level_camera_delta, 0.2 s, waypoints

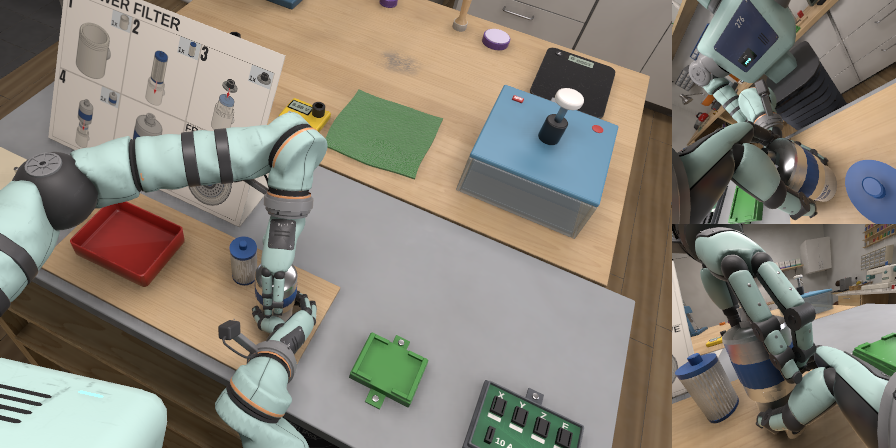R -17 749 428, -37 53 76, 90 0 44, 44, tips 13 7 105, 18 63 105, 4 65 105. L -23 686 427, 1 100 0, 3 0 100, 74, tips 13 3 104, 17 -87 105, 4 -81 105. Base. Camera 778, 7 78 62, 100 -10 0

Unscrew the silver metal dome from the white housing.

R500503501499500500485t500532493i499478494m500487497 L500500501501554500499t500499500i500501500m500500500 B500500500
